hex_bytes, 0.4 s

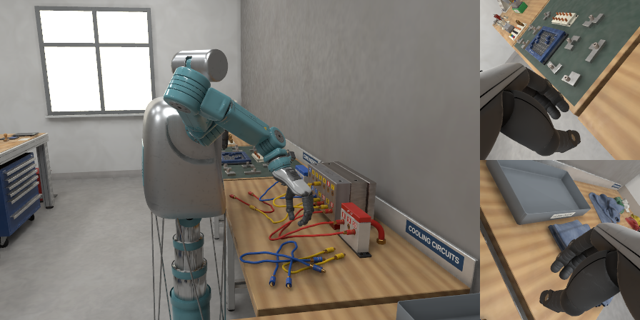R 154 384 949, -1 100 0, 58 0 -81, 27, tips 15 26 124, 21 68 125, 4 68 125. L -85 384 1967, 0 100 0, -8 0 -100, 28, tips 15 -25 124, 21 -68 125, 4 -69 125. Base. Camera 622, 0 23 97, 100 1 0

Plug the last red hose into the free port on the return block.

800800800800800800B6E8008008008008008008008008007FA8007FE800800800B5280080080080080080080080080086CB44AD1
